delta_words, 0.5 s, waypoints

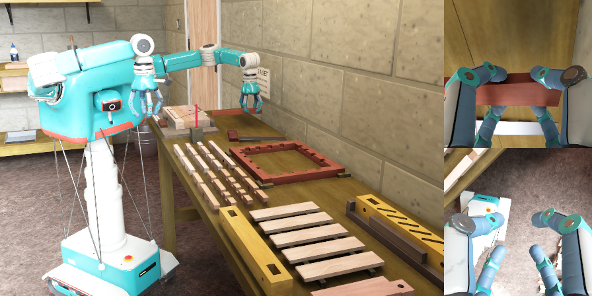R -249 314 1337, 0 100 0, -91 0 -40, 43, tips 0 -29 123, 29 0 123, 0 28 123, -28 0 123. L 121 424 1825, 3 100 1, 56 -2 83, 40, tips 0 27 122, 25 0 122, 0 -26 122, -29 0 123. Base. Camera 508, 0 31 95, 100 2 0

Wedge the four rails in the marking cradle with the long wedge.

R right 0 open 1t500500500i500500500m500500500r500500500 L left 124 up 26 near 51 cw 34 tipleft 1 close 15t500470482i464501476m499537475r542501472 B500500500
